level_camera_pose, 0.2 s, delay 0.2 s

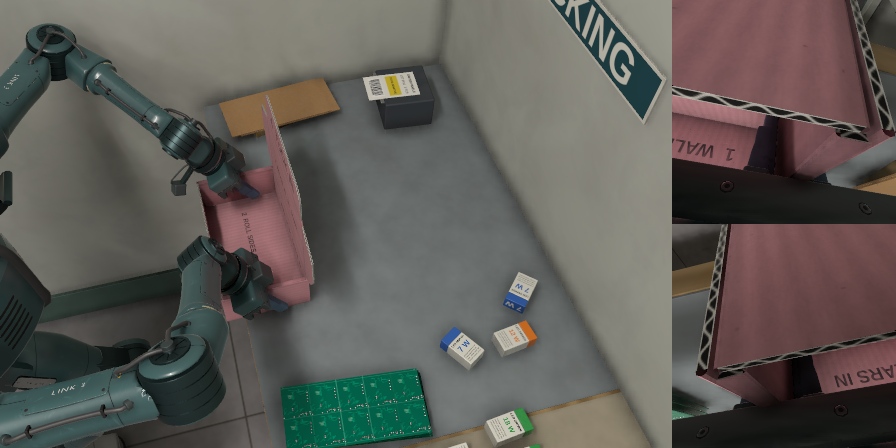R -113 1049 624, 51 85 15, -27 0 96, 14. L -183 1048 888, 51 85 14, -27 0 96, 14. Base. Camera 1821, -1 80 61, 100 1 0
R472762406551585515473500596014 L454762472551585514473500596014 B500500500

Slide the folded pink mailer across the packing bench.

R472756406553584515473500596022 L455763472552584514474500597007
